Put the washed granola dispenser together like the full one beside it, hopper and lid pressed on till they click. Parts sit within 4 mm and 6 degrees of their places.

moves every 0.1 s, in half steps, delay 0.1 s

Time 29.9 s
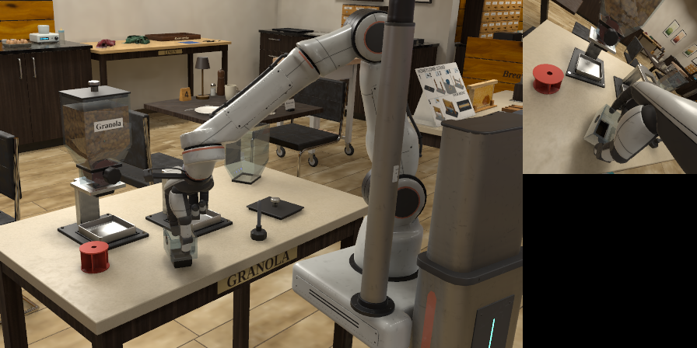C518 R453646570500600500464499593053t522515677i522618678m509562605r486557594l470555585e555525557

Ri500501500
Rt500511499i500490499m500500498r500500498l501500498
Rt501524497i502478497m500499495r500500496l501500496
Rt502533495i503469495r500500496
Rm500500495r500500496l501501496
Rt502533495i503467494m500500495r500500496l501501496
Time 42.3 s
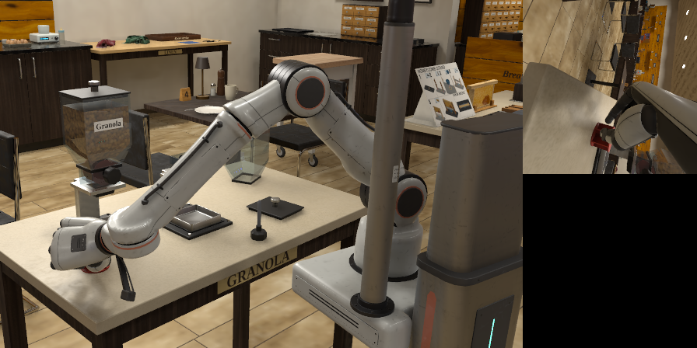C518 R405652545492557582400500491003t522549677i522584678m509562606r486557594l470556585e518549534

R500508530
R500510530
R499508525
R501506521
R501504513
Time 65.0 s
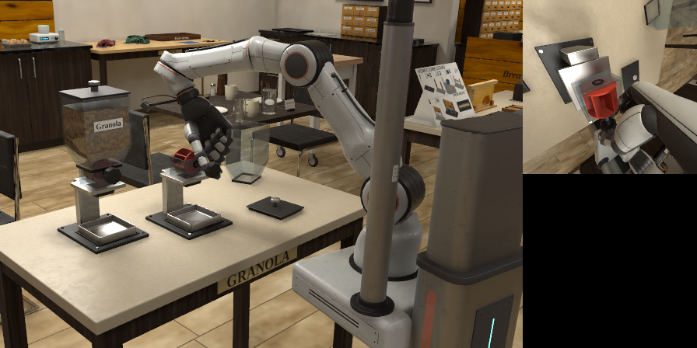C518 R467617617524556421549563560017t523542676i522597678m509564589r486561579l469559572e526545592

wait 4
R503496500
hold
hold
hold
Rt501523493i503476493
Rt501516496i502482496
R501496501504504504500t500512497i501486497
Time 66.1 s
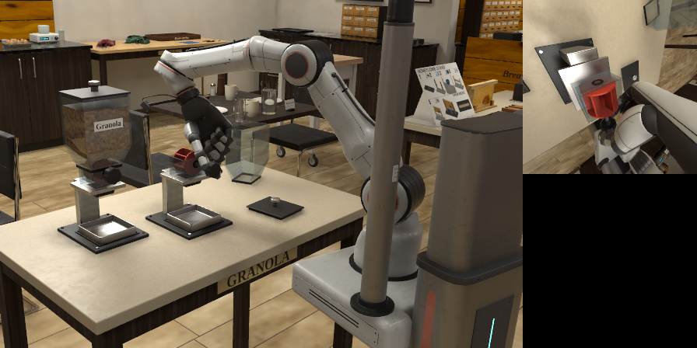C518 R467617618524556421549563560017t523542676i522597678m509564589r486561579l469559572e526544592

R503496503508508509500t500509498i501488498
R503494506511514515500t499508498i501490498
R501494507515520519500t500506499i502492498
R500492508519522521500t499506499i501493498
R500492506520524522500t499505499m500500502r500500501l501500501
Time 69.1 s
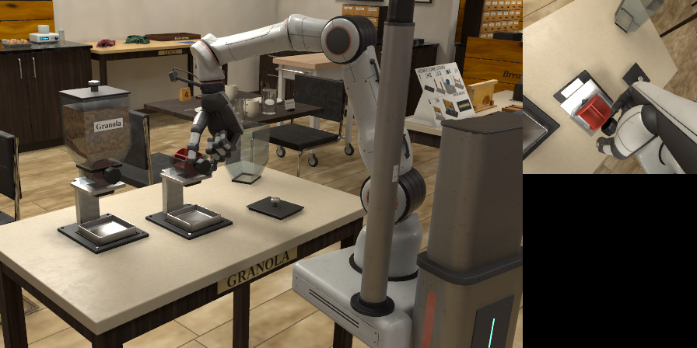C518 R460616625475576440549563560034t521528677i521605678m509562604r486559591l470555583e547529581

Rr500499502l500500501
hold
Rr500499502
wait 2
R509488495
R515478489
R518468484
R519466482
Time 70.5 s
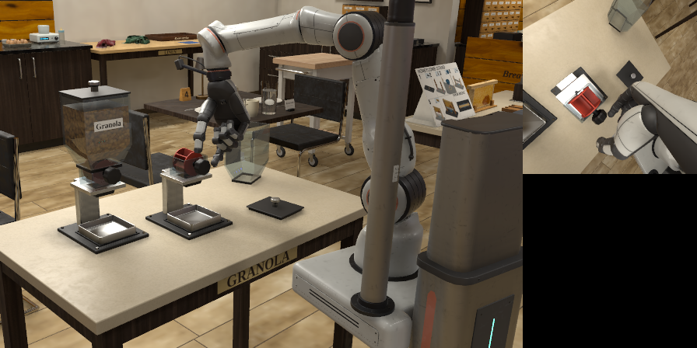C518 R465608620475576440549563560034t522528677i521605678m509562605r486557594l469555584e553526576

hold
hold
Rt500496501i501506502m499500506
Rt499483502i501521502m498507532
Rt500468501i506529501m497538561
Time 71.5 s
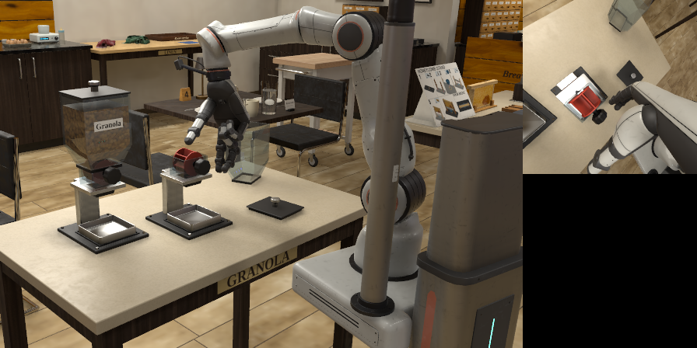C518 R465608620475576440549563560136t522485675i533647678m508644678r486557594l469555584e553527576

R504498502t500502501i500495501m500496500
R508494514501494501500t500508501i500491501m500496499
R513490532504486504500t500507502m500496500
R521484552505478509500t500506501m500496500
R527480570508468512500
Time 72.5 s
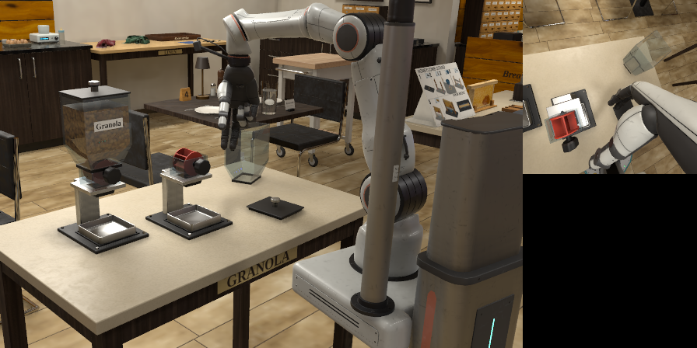C518 R476601651493581442502559581125t522493677i534639678m509640678r486557594l469555584e554528583

R535484612523448516500t499500500i500501500m500499500r500500499
R531486610526450517500t500501500i500501500m501500500r501500500
R531488613526452517500m500501500r500500501
R528492616529452517500
R525494618529452517500
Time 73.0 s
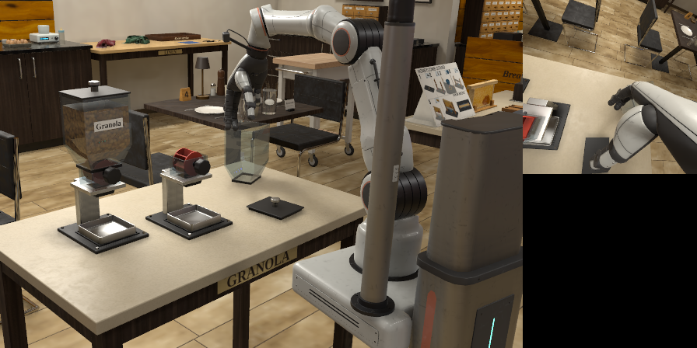C518 R486598686506592462450536579125t521494677i534640678m509640678r486557594l469555584e555533597

R521496620531454515500
R517502621532456514500
R511506615531456515500
R507512608528456515500
R502518591524462514500
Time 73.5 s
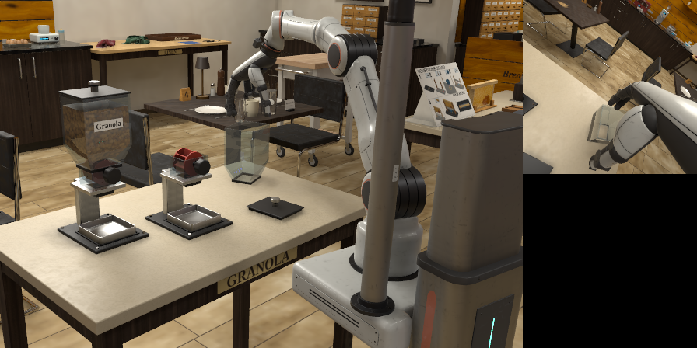C518 R490599719505599490417510555125t521494677i534640678m509640678r486557594l469555585e554545616

R497520568518468511500
R493516542511476509500
R495512524507484507500
R497506508
R499500501501498501500
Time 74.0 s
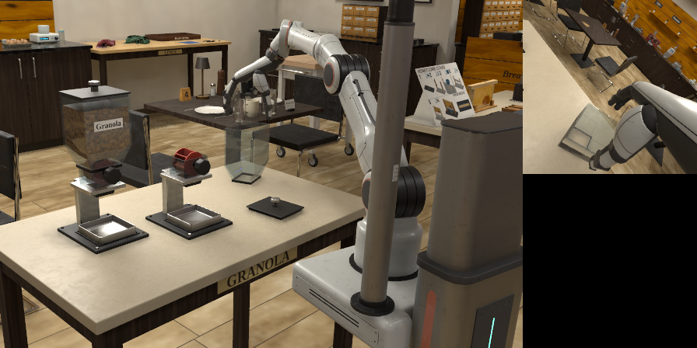C518 R488604731500600500407500537125t521494677i534640678m509640678r486557594l469555585e554556627

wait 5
R500498497
hold
hold
hold
R500516494
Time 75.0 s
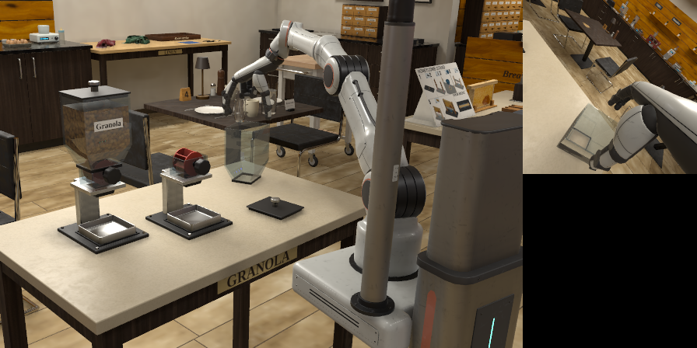C518 R488604731500600500407500537125t521494677i534640678m509640678r486557594l469555585e553556627

R500536492
R502544490
R502538493
R502536496
R501536499
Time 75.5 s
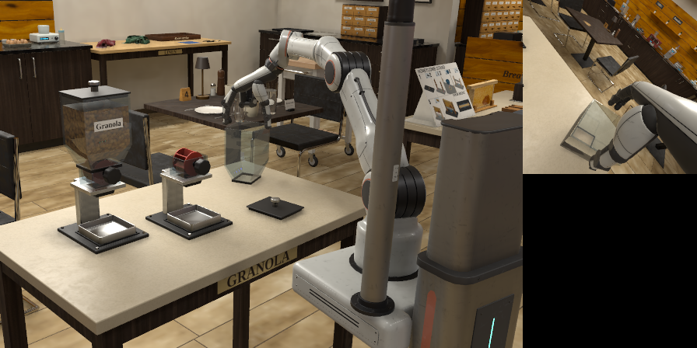C518 R488612730500600500407500537125t521494677i534640678m509640678r486557594l469555585e554553625

R501534499
R501530499
R502516496
hold
R501496499
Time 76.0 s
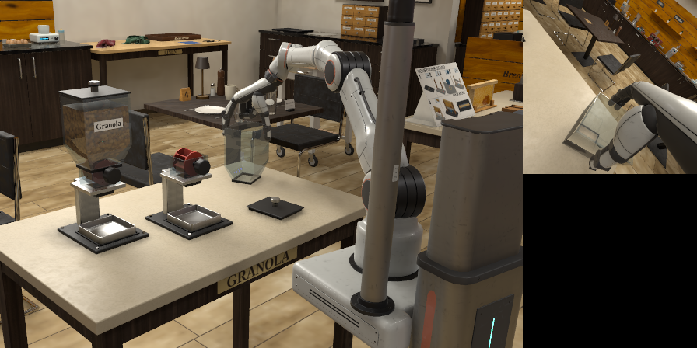C518 R488621730500600500407500537125t521494677i534640678m509640678r486557594l469555585e554553625

R501498499t500502500i500497500m500497500
Rt500504500i500495500m500495500
Rt500504500i500495500m500495500
Rt500504500i500495500m500495500
Rt500504500i500495500m500495500
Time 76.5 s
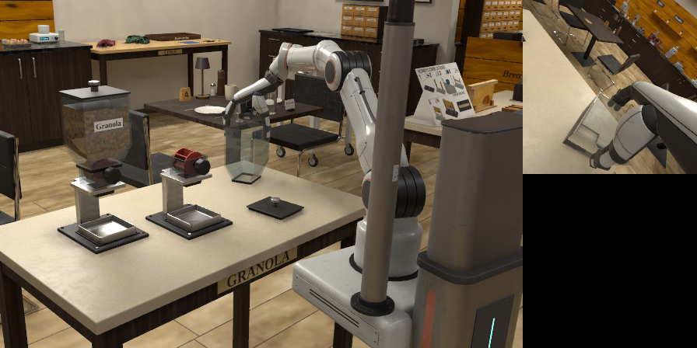C518 R488621730500600500407500537116t522498677i534635678m509635678r486557594l469555585e554553624

Rt500504500i500495500m500495500
Rt500504500i500495500m500495500
Rt499500500i500499500m500499500
Rt500518501i499491501m500492500r500500498l501501498
Rt501538499i499482501m500482499r500500496l501501496
Rt503554494i498473500m500474497r500500496
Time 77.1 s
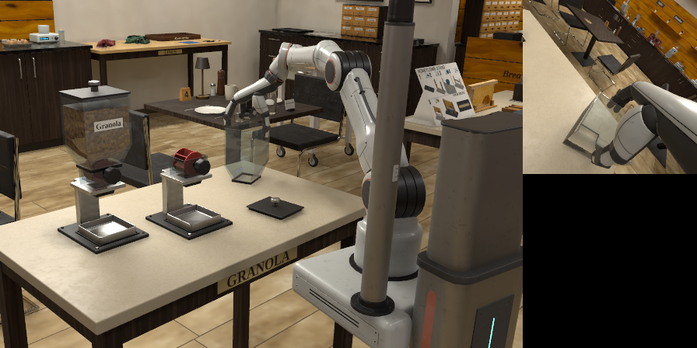C518 R488621730500600500407500537104t521503677i534629678m509629678r486557592l470556583e554553624

Rm500475496r500500496l501501496
Rt503553493i498472499m500474496r500500496l501501496
Rr500500496
Rr500501496l500501497
Rr500501496l500501497
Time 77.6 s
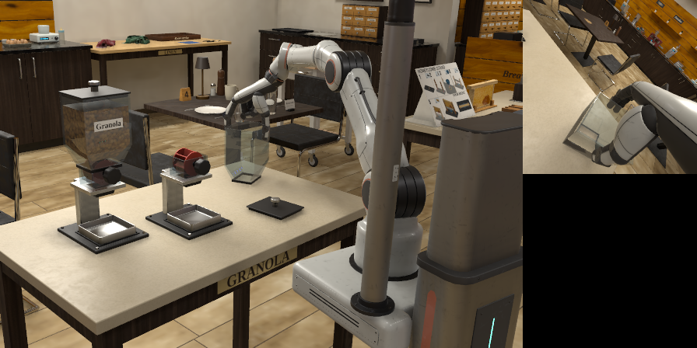C518 R488621730500600500407500537103t521504677i534629678m509629678r486557586l470557577e554553624

hold
Rr500501496l500501497
hold
hold
R500478497t504553493m499473496r499502498l500501499
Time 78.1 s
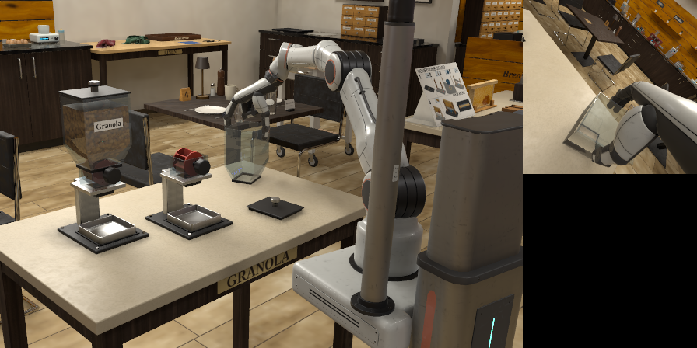C518 R488621730500600500407500537103t521504677i534629678m509629678r486558581l469559573e554553624

R501458499
R501446499
R501452499
R501470499
R501488499
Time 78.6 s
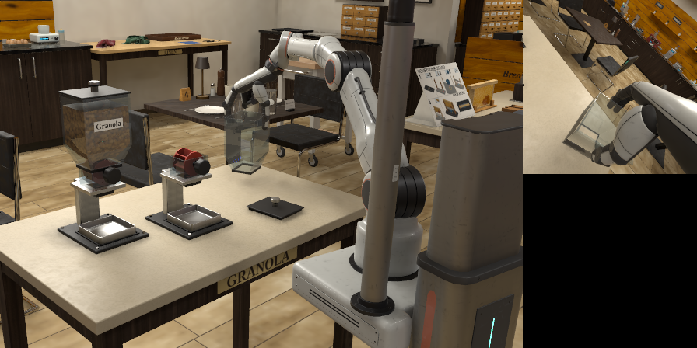C518 R488611730500600500407500537103t522504677i533629678m509629678r486560580l469560572e554553624

hold
hold
R495484483500502500500
R489468467500504500500
R479448448500506500500
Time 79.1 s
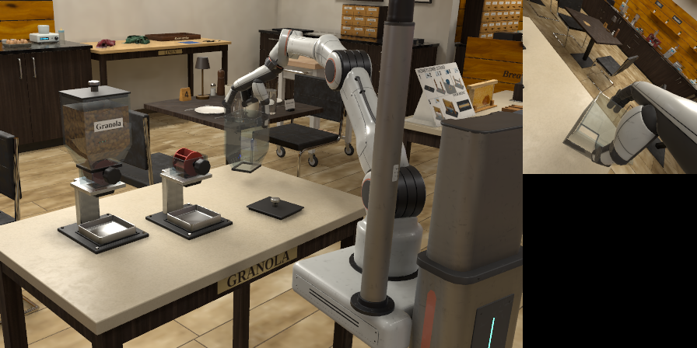C518 R487609728500600500407500538103t522504677i533629678m508629678r486560580l469560572e554552624

R474436434499508499500
R470426421499508499500
R467420414499508499500
R464416411496510498500
R464416411496510498500
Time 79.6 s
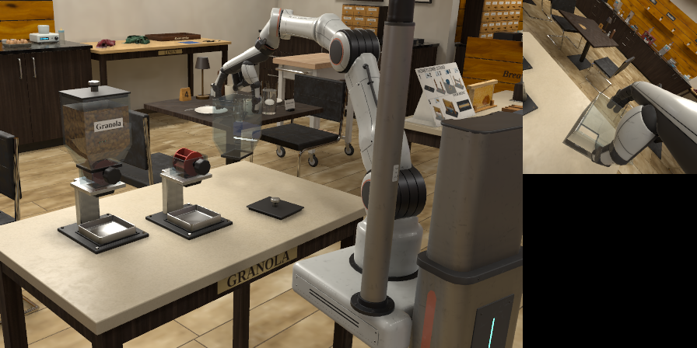C518 R479592708500600499411501545103t522504677i533629678m508629678r486560580l469560572e555538607

R465418412496510498500
R467416411496510498500
R467418411496508498500
R464418411497508500500
R464420411497510500500t502553493r500501499
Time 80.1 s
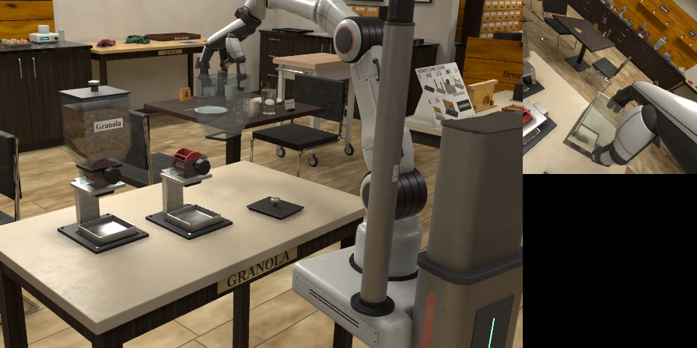C518 R469570684501600496416503554103t522504677i533629678m508629678r486560580l469560572e556530591

R464426408496510498500
R461444399496510498500
R460468392496512498500
R459498391494512500500
R459520394494510500500
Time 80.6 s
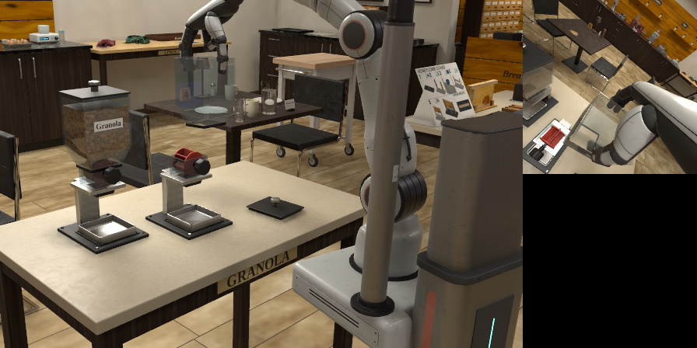C518 R457557654501600493423505564103t521504677i533629678m508629678r486561579l469560572e558525576

R463532404496510498500
R470532421497508500500
R485532454
R497532479499502501500
R502518496
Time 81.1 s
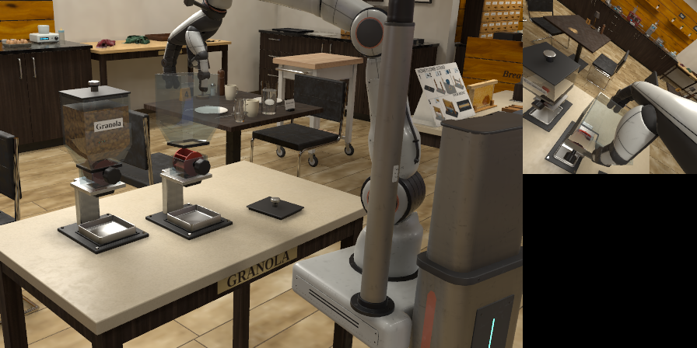C518 R450565637501600491427507568103t521504677i533629678m508629678r486561579l469560572e561524570

hold
hold
hold
R504498499
hold
R504498499499500499500
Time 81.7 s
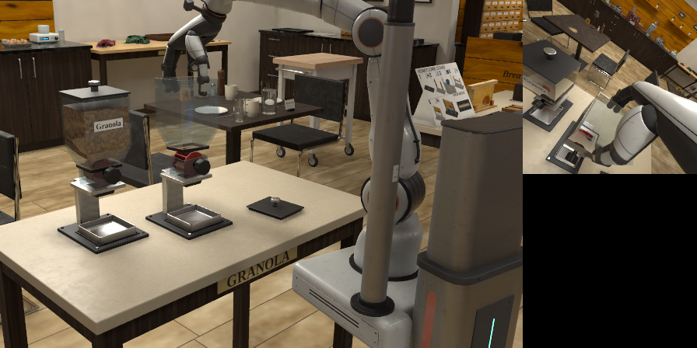C518 R450567637501600491427507568103t521504677i533629678m508629678r486561579l469560572e562524569

R507500499
R507506499
R506510500
R503512500
R503510500
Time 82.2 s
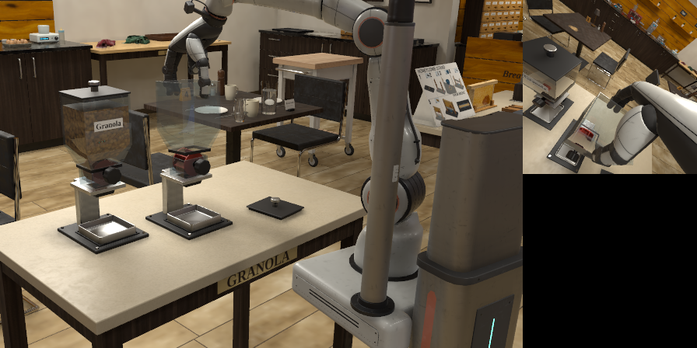C518 R451569637501600490427508568103t521504677i533629678m508629678r486561579l469560572e563524569

R504508496
R505502493
R502500490
R499502490
R500502489503500500500
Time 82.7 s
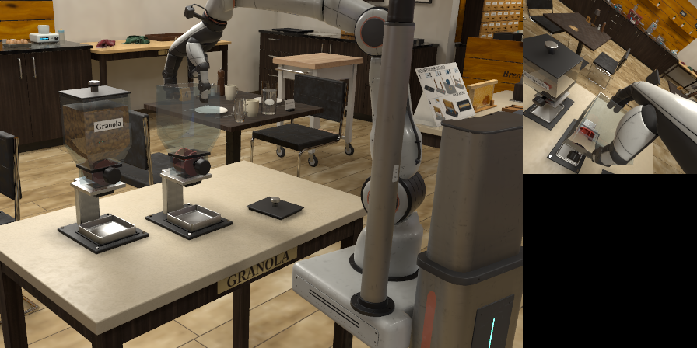C518 R450572636501600491427507568103t521505677i533629678m508629678r486561579l469560572e564523568

R505500487506500500500
R508502485508500500500
R508504485510500502500
R506506489507500502500
R504508496503500500500
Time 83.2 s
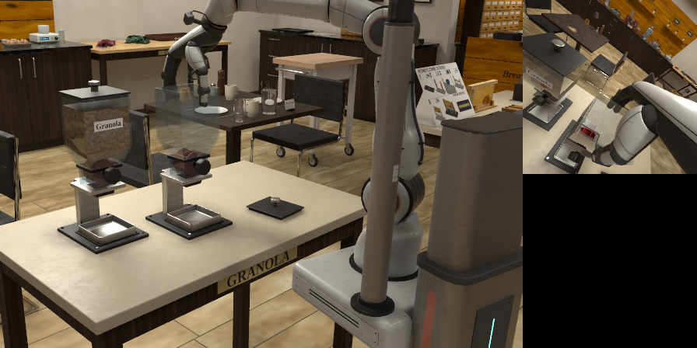C518 R450573633500600497427502569103t521504677i533629678m508629678r486561579l469560572e568523565

R503508500
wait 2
R501518501
R501526501
R501536501
R501546501
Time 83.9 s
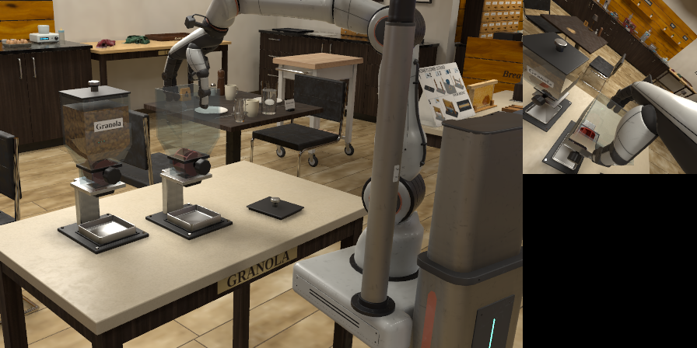C518 R451573632499600500427499569103t521504677i533628678m508628678r486561579l469560572e569522564

R503554503
R503560503
R501562501
hold
hold
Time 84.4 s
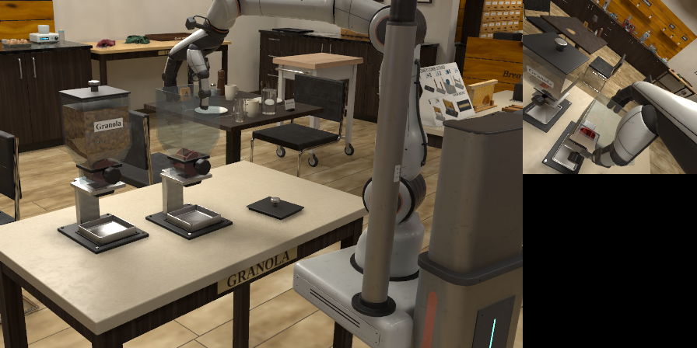C518 R451574632498600500427499569103t521503677i533628678m508628677r486561579l469560572e569522564

R501550501
R501538501
R501524501
R501512501
R501504501
R503496500
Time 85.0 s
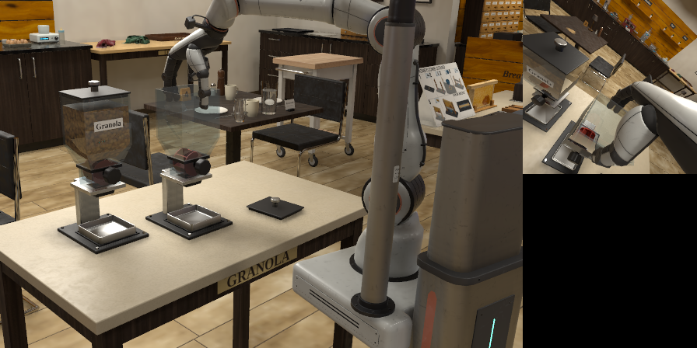C518 R451574633499600500427499569103t521503677i533628678m508628677r486561579l469560572e569523564

R503490500
R504486502
R506486500
R504490499
hold
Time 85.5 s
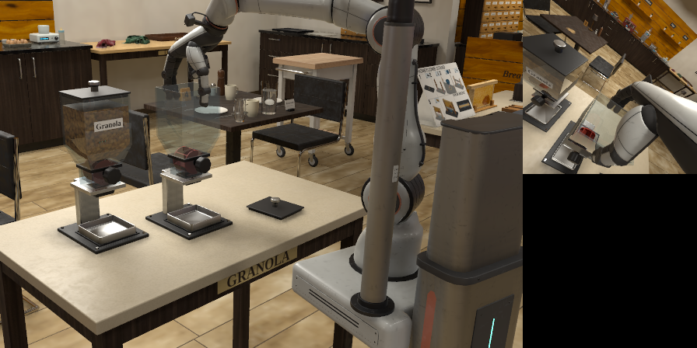C518 R451572633499600499427500569103t521504677i533628678m508628678r486561579l469560572e569523564

hold
R504498499
R504502499
R504506499
R504506499t502541497i499480500m500481498
Rt501514501i500493501m500493500
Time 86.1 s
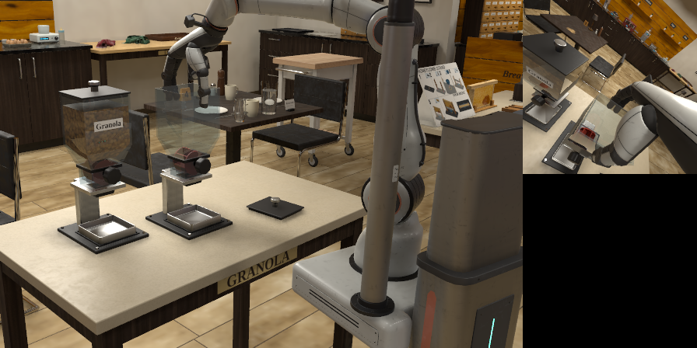C518 R450574633499600500427500569103t521503677i533628678m508628678r486561579l469560572e569522564

Rt500499500i500501500m500501500
R503500500t500499500i500501500m500501500
Rt500499500i500502500m500502500
Rt500499500i500502500m500502500
Rt500496500i500505500m500506500r500499502l500499502
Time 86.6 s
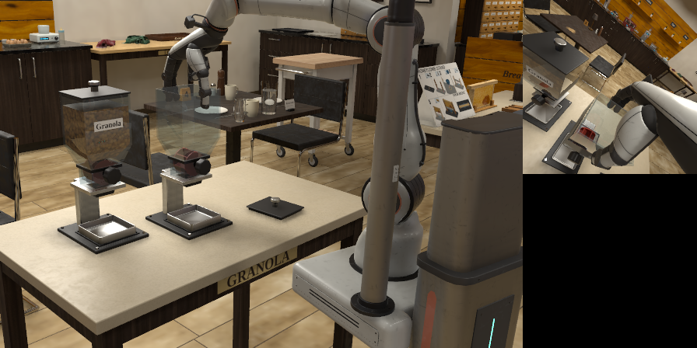C518 R451574633499600499427500569109t521500676i533631678m508630678r486561579l469560572e568523564

Rt501491500i500509500m500509500r500496504
Rt500493500r500497509l500498505
Rt500497500r500499506l501497508
Rt500501500r500500504l501499505
Rr500500503l500501504
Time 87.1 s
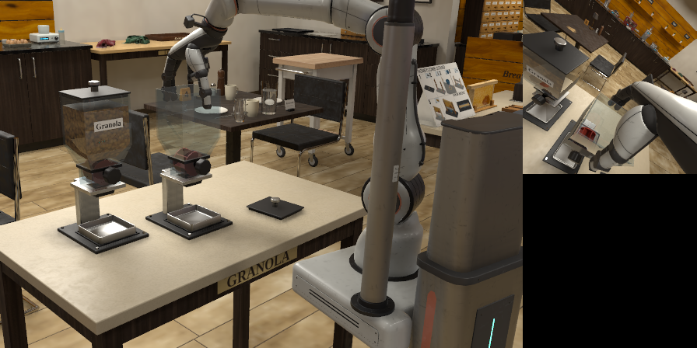C518 R451574633500600499427501569126t521492676i534640678m509639678r486557587l469557578e568523564

Rl501500502
Rr500500503l500500502
Rr500500503l501499502
Rr500500503
Rr500500503
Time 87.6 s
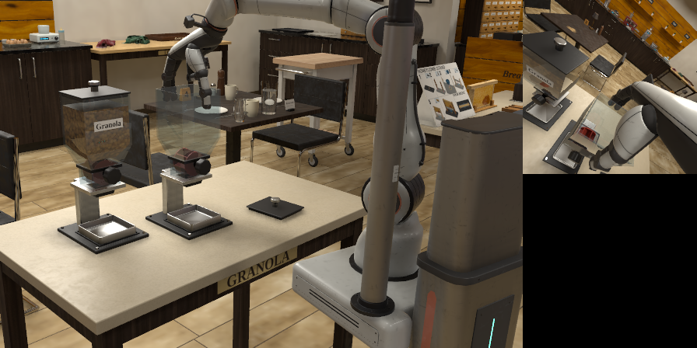C518 R451574633500600499427501569125t521493677i534640678m509639678r486557592l469557583e568523564

Rl500499501
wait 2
R506500500l501500501
hold
R504498502
hold
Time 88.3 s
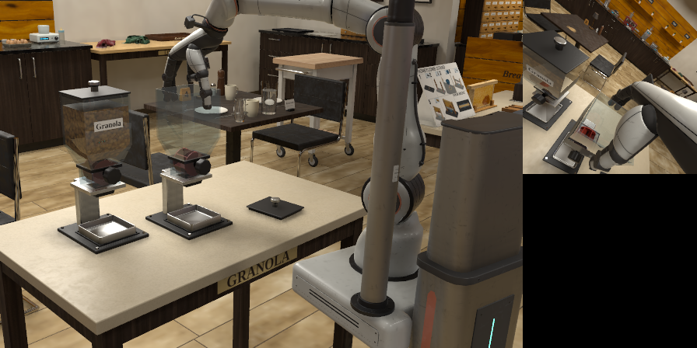C518 R451574633500600499427501569125t521493677i534640678m509639678r486557594l470556585e568523564

hold
R503480500
R503458500t500503500i500498500m500497500
R506444500t500509500i500492500m500491500
R514442503501504499500t500512500i500489500m500488500
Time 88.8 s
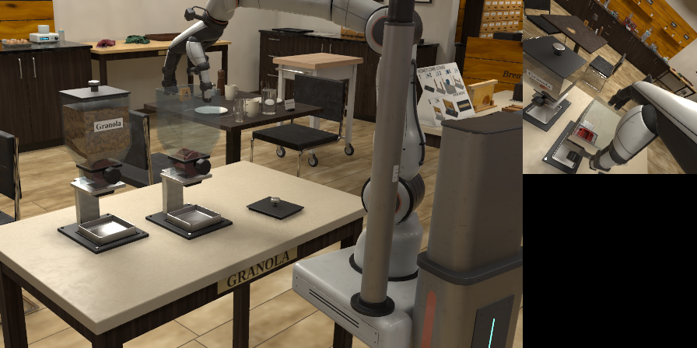C518 R451567633500600499427501569118t521497677i533636678m509636678r486557594l470556585e568523565

R541448511504516499500t500512500i500489500m500488500
R566462521506528497500t500512500i500489500m500488500
R589484535501540499500t500511500i500489500m500488500
R600506546497548500500t500511500i500489500m500488500
R601534553490552501500t500510500i500489500m500488500
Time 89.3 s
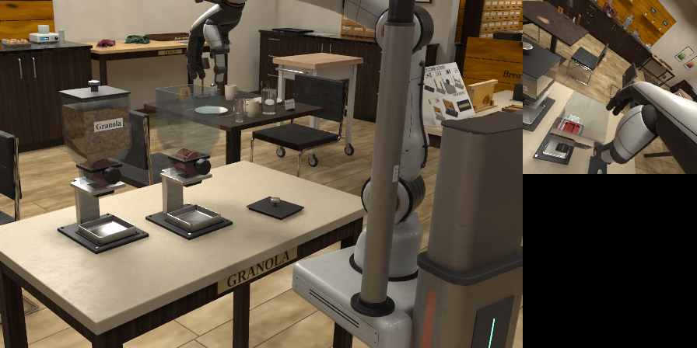C518 R469560640500600500450500587080t522516677i533618678m508616678r486557594l470556585e575522561

R594556555486554502500t500510500i500488500m500488500
R584580553483556502500t500509500i500488500m500488500
R576594550483556502500t500509500i500488500m500490500
R565606544485554498500t500509500i500494500m500495500
R559610538486550497500t500499500i500499500m501500500
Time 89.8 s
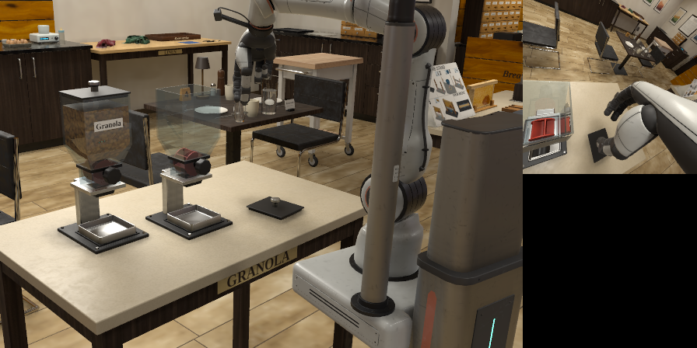C518 R490581653492599486498514599048t521530677i533600678m508599678r486557594l470556585e577522559

R554616529490548495500t501510498i500493498m500493498r500500498l500500498
R553618525495546494500t500501500i500497500m500499500r500500499l500500499
R547618519498544491500t500508499i500496499m500497499
R545618513500542489500t501522495i499490498m500491497r500501497l500500498
R541622506505538487500t500502500i500499500m500499500r500500501l500500501
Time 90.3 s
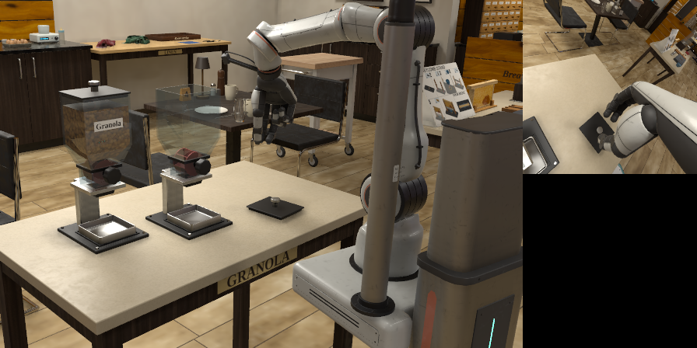C518 R503612659490598484540519590030t522542675i533593677m509594676r486557592l470556583e571522565

R538620503510534488500t499493502i500504501m500504502
R533612497516526485500
R527598494518520487500
R519574494515514489500m500501500
R512550495512508492500
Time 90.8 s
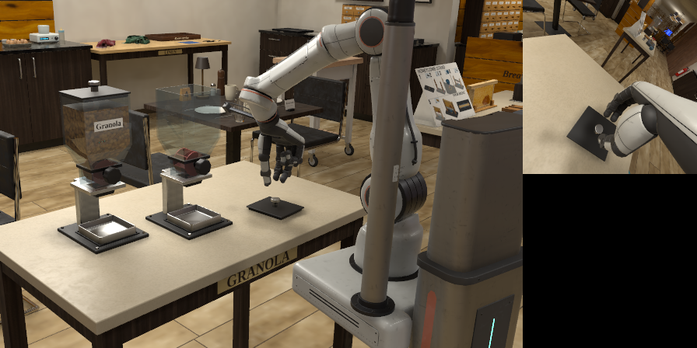C518 R511640660498600497561503579041t521535677i533597678m509597678r486557594l470556585e563524572

R506524497506504495500
R504508499501502499500
hold
hold
R501514499
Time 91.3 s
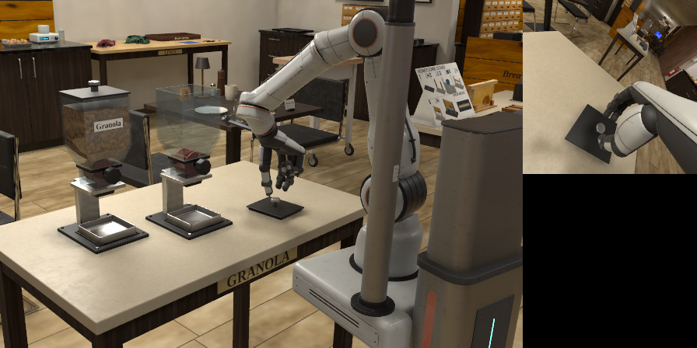C518 R511643660500600500562500578041t521535677i533597678m509598678r486557594l470556585e561524573

R501528499
R501536499
R500534500
R501534499
R501528499
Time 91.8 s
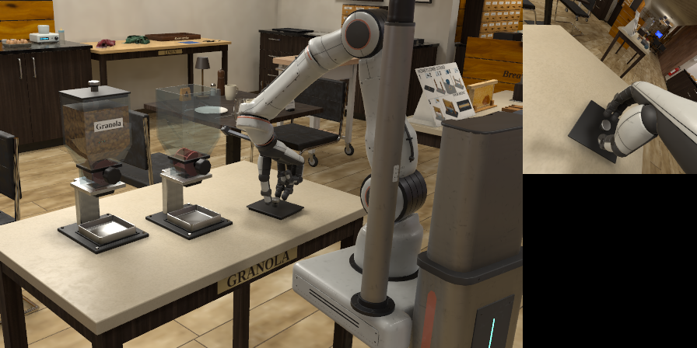C518 R511651660500600500562500578041t521535677i533597678m509598678r486557594l470556585e558525576

R501516499
hold
Rt501500500
Rt501504500i500498500m500497500
Rt501506500i500496500m500495500
Rm500495500
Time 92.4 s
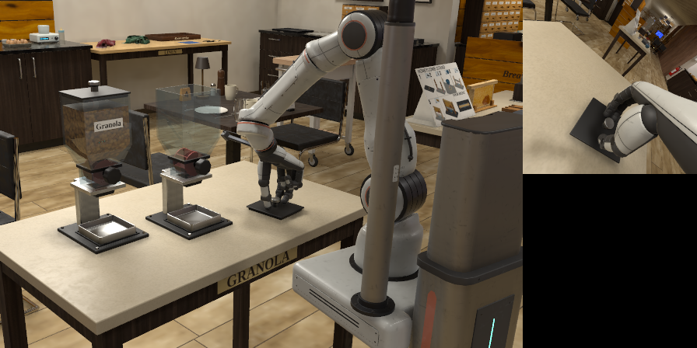C518 R511654660500600500562500578040t521535677i533597678m509597678r486557594l470556585e556526577

R503502500t500507499i500496500m500495500
Rt500507499i500496500m500495500
Ri500496500m500495500
Ri500496500m500495500
Rt500503500i500496500m500495500
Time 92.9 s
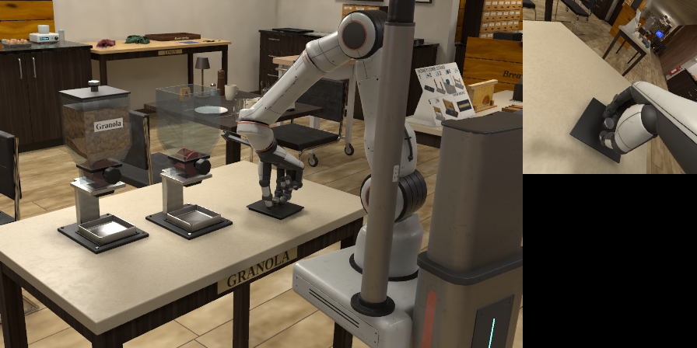C518 R511654660500600500562500578024t521544676i533590678m509588678r486557594l470556585e556526577

Rt500503500i500495500m500498500
Rt500503500i500495500m500501500
Rt500504500i500494499
Rt500499500i500493499
Rt501507498i499495498m500495498r500500499l501500499
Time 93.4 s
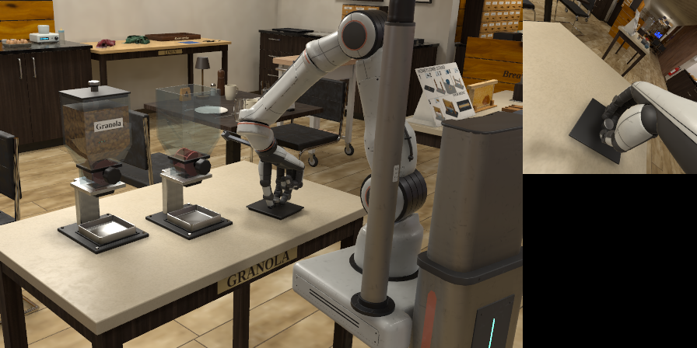C518 R511654660500600501562500578020t521546677i534587679m509587678r486557594l470556585e556526577

Rt502523492i498488496m499487495r500500496l501500497
Rt504539484i497482493m499481491l501500496
Rt505541482i496479492m499482491r500500496
Rr500500496l501501496
Rr500500496
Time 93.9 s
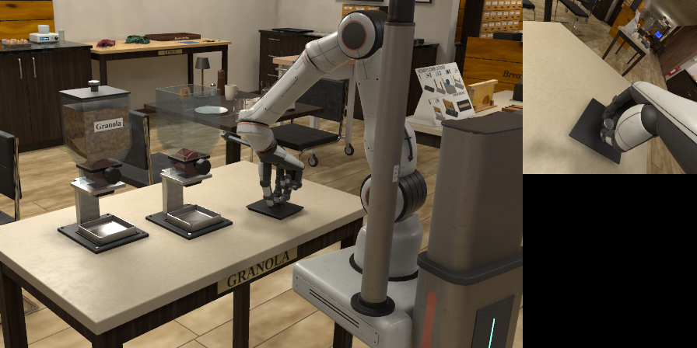C518 R511654660500600501562500578014t521549676i534585678m509583677r486557589l470556581e556526577

Rr500501496l501501497
Rt505539483r499501496l500501497
hold
Rr499501496l500501497
hold
